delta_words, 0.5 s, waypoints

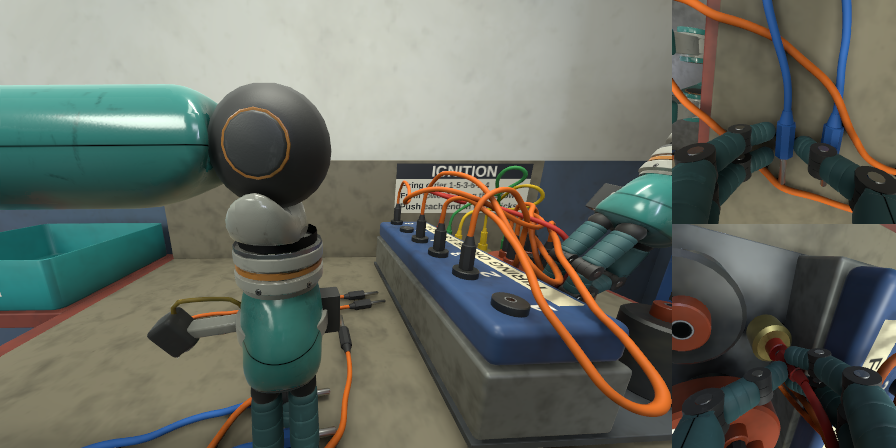R 276 145 241, -42 90 12, -88 -38 -27, 0, tips 0 -5 142, 12 9 146, -12 8 147. L -39 222 148, 0 100 1, -19 -1 98, 15, tips 0 17 145, 12 -15 147, -12 -16 147. Base. Head -4 13. Camera 1070, 0 23 97, 100 0 0

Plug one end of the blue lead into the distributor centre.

R right 1 down 8 away 1 cw 1t500517491i500480491m500478489 L down 1 away 1 tipaway 0 close 15t500490497i500509497m500509497 B500500500
